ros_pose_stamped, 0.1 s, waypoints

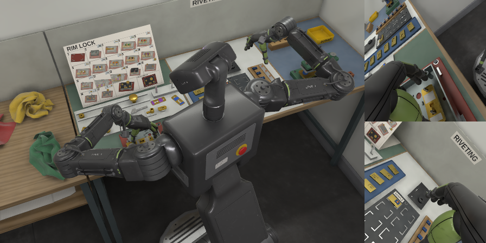R 301 -489 1102, 1 0 -100, 100 -1 1, 96, tips 15 -12 123, 21 106 124, 4 106 125, -13 107 122, -28 104 102. L 387 60 863, -1 -2 -100, 25 97 -2, 81, tips 15 3 124, 23 -93 126, 6 -94 125, -10 -41 62, -22 -40 56. Base. Camera -542 517 2169, 53 -38 -76, -60 -80 -2
right_pose: {position: {x: 0.3010, y: -0.4894, z: 1.1017}, orientation: {x: 0.709, y: 0.705, z: 0.004, w: 0.000}}
right_gripper: {position: 0.0960}
right_thumb: {thumb_x: 0.0150, thumb_y: -0.0121, thumb_z: 0.1231}
right_index: {index_x: 0.0211, index_y: 0.1057, index_z: 0.1242}
right_middle: {middle_x: 0.0040, middle_y: 0.1063, middle_z: 0.1253}
right_ring: {ring_x: -0.0125, ring_y: 0.1067, ring_z: 0.1216}
right_little: {little_x: -0.0281, little_y: 0.1044, little_z: 0.1022}
left_pose: {position: {x: 0.3872, y: 0.0601, z: 0.8628}, orientation: {x: -0.126, y: -0.992, z: 0.008, w: 0.005}}
left_gripper: {position: 0.0810}
left_thumb: {thumb_x: 0.0154, thumb_y: 0.0027, thumb_z: 0.1243}
left_index: {index_x: 0.0235, index_y: -0.0928, index_z: 0.1256}
left_middle: {middle_x: 0.0058, middle_y: -0.0939, middle_z: 0.1252}
left_ring: {ring_x: -0.0098, ring_y: -0.0408, ring_z: 0.0623}
left_little: {little_x: -0.0215, little_y: -0.0398, little_z: 0.0562}
base: {forward: 0.0000, left: 0.0000, turn_left: 0.000}

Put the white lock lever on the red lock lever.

right_pose: {position: {x: 0.3005, y: -0.4894, z: 1.1016}, orientation: {x: 0.707, y: 0.707, z: -0.001, w: 0.000}}
right_thumb: {thumb_x: 0.0149, thumb_y: -0.0120, thumb_z: 0.1231}
left_pose: {position: {x: 0.3874, y: 0.0597, z: 0.8748}, orientation: {x: -0.126, y: -0.992, z: 0.009, w: 0.005}}
left_gripper: {position: 0.0855}
left_thumb: {thumb_x: 0.0144, thumb_y: 0.0017, thumb_z: 0.1243}
left_index: {index_x: 0.0234, index_y: -0.0999, index_z: 0.1251}
left_middle: {middle_x: 0.0066, middle_y: -0.0935, middle_z: 0.1253}
left_ring: {ring_x: -0.0098, ring_y: -0.0408, ring_z: 0.0643}
left_little: {little_x: -0.0218, little_y: -0.0403, little_z: 0.0573}
base: {forward: 0.0006, left: -0.0006, turn_left: 0.000}
